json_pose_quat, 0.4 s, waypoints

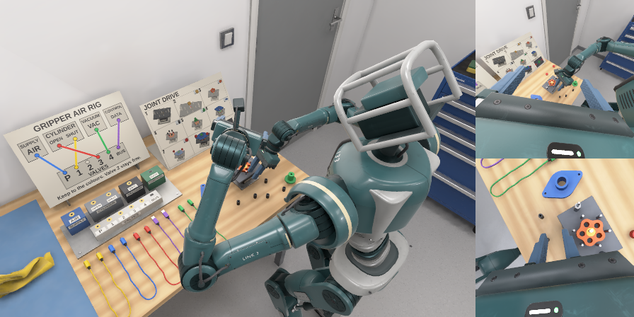R 417 85 913, 15 49 -86, 96 -28 1, 29. L 317 238 1285, 57 -70 -43, -81 -54 -21, 110. Base. Camera -155 669 1818, 53 -46 -71, -64 -76 2
{"right": {"position": [0.417, 0.085, 0.913], "rotation": [0.157, -0.771, -0.578, -0.214], "gripper": 0.029}, "left": {"position": [0.317, 0.238, 1.285], "rotation": [0.170, 0.719, -0.447, 0.504], "gripper": 0.110}, "base": [0.000, 0.000, 0.000]}

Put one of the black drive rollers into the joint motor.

{"right": {"position": [0.384, 0.093, 0.861], "rotation": [0.185, -0.789, -0.513, -0.283]}}
